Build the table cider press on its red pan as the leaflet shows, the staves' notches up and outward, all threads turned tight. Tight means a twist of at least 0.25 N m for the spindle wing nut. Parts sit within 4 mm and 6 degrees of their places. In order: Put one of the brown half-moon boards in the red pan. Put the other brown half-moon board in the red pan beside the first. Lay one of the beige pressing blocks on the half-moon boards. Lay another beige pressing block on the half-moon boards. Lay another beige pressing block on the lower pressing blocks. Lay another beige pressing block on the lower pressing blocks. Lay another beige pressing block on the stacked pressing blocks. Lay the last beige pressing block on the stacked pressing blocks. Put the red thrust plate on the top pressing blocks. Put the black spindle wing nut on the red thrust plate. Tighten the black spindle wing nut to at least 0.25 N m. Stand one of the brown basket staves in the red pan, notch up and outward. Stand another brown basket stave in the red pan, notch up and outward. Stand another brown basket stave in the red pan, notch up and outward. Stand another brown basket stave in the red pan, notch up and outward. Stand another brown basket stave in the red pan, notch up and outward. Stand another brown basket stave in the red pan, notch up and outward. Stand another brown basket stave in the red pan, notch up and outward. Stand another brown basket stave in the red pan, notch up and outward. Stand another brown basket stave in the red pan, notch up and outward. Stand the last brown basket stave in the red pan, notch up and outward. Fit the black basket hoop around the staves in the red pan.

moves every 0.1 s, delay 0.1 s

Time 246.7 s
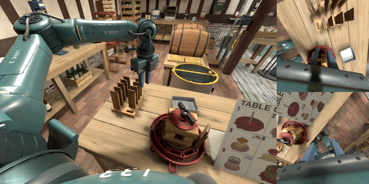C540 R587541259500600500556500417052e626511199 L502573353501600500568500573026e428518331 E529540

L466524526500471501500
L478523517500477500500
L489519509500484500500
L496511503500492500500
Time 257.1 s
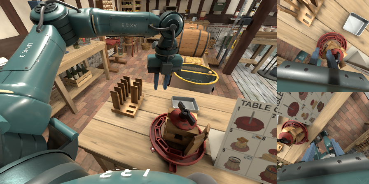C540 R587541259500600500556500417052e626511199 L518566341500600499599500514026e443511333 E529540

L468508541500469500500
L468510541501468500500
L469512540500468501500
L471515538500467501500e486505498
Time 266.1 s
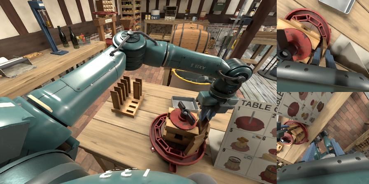C540 R587541259500600500556500417052e625511199 L568591318500600500600500499018e493523324 E529540

L497471502501486500500
L495477505500473500508
L491482509500467501500
L487485512500465501500
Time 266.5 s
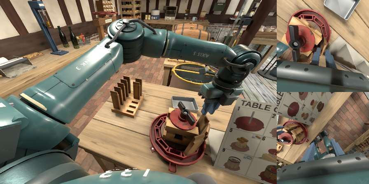C540 R587541259500600500556500417052e626511199 L566580320501600500597499525026e491516324 E529540

L484488514500464500500
L482490516500464500500
L480491519500464501500
L479492519499464501500
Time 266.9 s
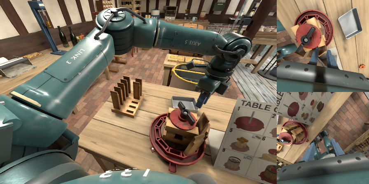C540 R587541259500600500556500417052e626511199 L559575326500600501570499571026e483512326 E529540

L478494520499464500500e479489504
L477495521500464500500
L477495522500464501500
L476496522500464501500
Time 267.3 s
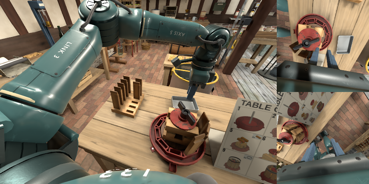C540 R587541259500600500556500417052e626511199 L549572335500600500524500597026e474507328 E529540

L475497523500464501500
L475497523500464500500
L475498523500464500500
L475499523500464501500e481494501
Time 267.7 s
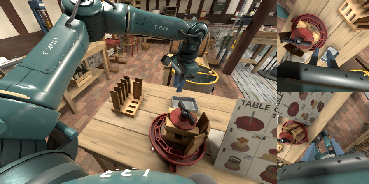C540 R587541259500600500556500417052e626511199 L538571344500600500470500595026e464505330 E529540

L475500524500464501500e483494500
L475500524500464500500e482495500
L474501523500465500500
L474501523500465501500
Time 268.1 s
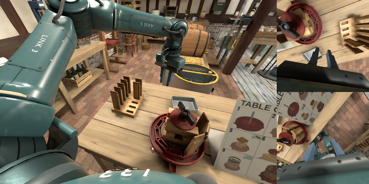C540 R587541259500600500556500417052e626511199 L527571354500600500426500567026e457504330 E529540

L475502524500464501500
L476503523500464500500e484506503
L476504522500464500500e484508504
L475505522500464501500e485510504
